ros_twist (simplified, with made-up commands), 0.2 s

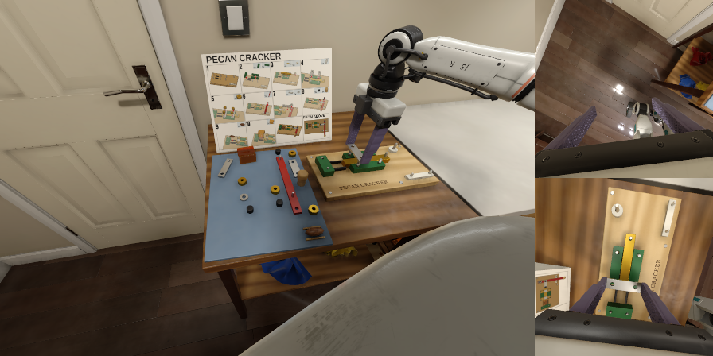R 414 -497 78, 0 0 -100, -94 33 0, 78. L 347 349 190, 0 0 -100, 33 -94 0, 128. Base. Head -29 46. Camera 140 -40 439, 61 -34 -72, -49 -87 0

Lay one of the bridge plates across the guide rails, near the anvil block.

right_twist: {linear: {x: 0.000, y: 0.000, z: -0.032}, angular: {x: 0.00, y: 0.00, z: 0.00}}
right_gripper: {position: 0.064}
left_twist: {linear: {x: 0.000, y: 0.000, z: 0.000}, angular: {x: 0.00, y: 0.00, z: 0.00}}
left_gripper: {position: 0.128}
cmd_vel: {linear: {x: 0.000, y: 0.000}, angular: {z: 0.00}}
head: {pan: 0.00, tilt: 0.00}
